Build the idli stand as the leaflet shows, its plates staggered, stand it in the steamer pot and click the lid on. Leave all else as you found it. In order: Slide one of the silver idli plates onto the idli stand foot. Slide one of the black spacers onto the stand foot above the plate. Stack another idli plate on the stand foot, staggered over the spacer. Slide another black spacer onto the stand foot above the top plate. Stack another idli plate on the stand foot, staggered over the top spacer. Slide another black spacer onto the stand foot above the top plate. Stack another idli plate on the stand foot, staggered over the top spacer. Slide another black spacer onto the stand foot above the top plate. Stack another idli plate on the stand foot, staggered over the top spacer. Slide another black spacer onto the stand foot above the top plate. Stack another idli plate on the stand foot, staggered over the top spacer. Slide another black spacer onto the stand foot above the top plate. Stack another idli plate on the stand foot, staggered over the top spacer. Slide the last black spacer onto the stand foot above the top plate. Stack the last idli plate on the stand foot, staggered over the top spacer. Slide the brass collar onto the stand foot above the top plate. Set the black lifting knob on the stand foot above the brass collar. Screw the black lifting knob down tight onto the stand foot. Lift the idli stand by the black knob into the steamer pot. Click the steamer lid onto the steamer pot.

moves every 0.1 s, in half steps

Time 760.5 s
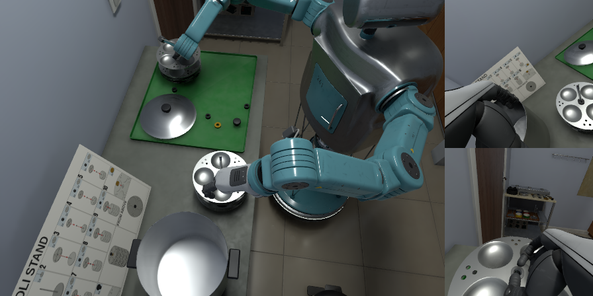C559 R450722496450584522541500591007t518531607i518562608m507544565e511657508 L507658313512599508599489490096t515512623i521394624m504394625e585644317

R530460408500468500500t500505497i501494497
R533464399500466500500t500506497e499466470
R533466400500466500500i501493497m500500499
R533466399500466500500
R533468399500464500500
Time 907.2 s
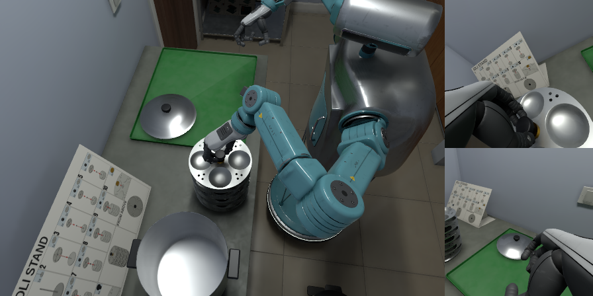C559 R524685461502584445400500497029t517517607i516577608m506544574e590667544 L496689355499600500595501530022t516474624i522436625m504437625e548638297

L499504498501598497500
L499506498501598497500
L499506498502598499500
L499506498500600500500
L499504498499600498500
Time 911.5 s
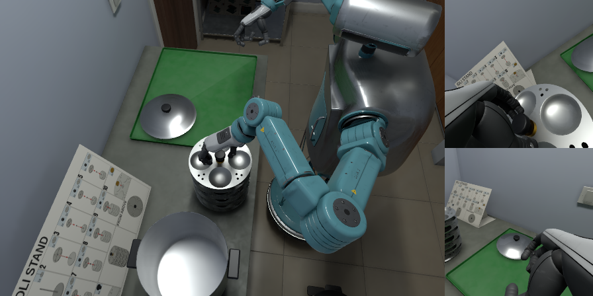C559 R523685461502584446400500497029t517517607i516577608m506544574e590667544 L496692355500600500597500523046t516483624i521423626m504423626e551645292

L500500500500456500500
L498498501500482500500
hold
hold
L501502502t499499500i500502500m500502500
L500502504t499495500i500506500m500505500
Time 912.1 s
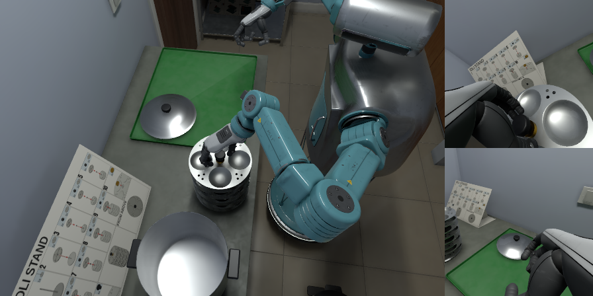C559 R523685461502584445400500497029t517517607i516577608m506544574e590667544 L496692355500600500593500536045t515483624i521423626m504423626e547640296

Lm500506500
Lt500496500i500506500m500505500
Lt500496500i500506500m500506500
Li500506500m500506500
Lt500496500i500506500m500506500
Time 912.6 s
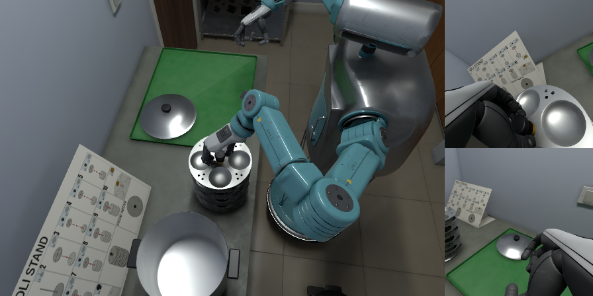C559 R523685461502584445400500497029t517517607i516577608m506544574e590667544 L496692355500600500593500536029t515477624i521433626m504432626e547640296

Lt500496500i500506500m500506500
Lt500496500i500506500m500506500
Lt500496500i500507500m500506500
Lt500501500i500503500m500506500
Li500501499m500506500
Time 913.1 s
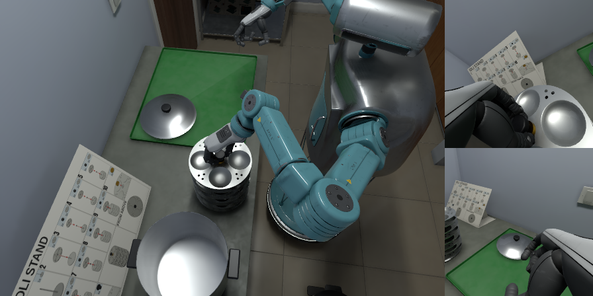C559 R523685461502584445400500497029t517517607i516577608m506544574e590667544 L496692355500600500593500536019t515474625i521439627m504441626e547640296

Lm500506500
Lt501494499i500506498m500502499
Lt501484497i500512497m500504497
Lt502479494i499515495m501506495
Lt501481495
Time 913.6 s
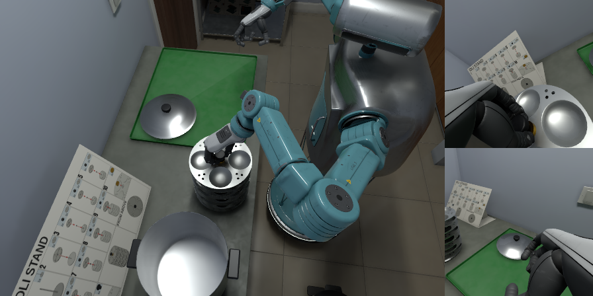C559 R523685461502584445400500497029t517517607i516577608m506544574e590667544 L496692355500600500593500536015t516472624i521442625m504443625e547640296

Li499514495m501508496
Lt501482495i499514495
L501496502t501481494
Lt501479493i498515494m500509496
Lt502478493i498516494m500510496
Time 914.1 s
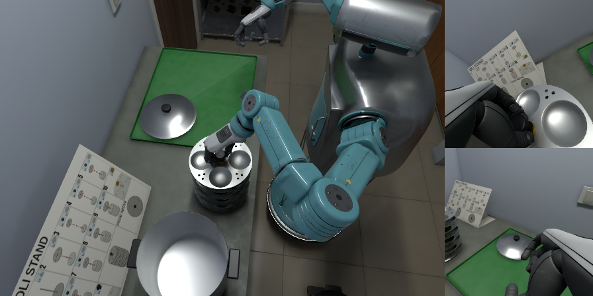C559 R523685461502584446400500497029t517517607i516577608m506544574e590667544 L496692355500600500593500536014t515472624i521442625m504443626e547640296

Lt502477492i499517493
Lt502476492i499518493
Lm501510495
Lt502475492i498519493
hold
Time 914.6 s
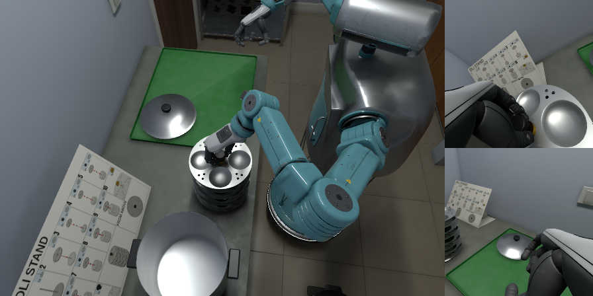C559 R523685461502584446400500497029t517517607i516577608m506544574e590667544 L496692355500600499593500536013t515472624i523443626m503444626e547640296

hold
hold
L501496502
hold
hold
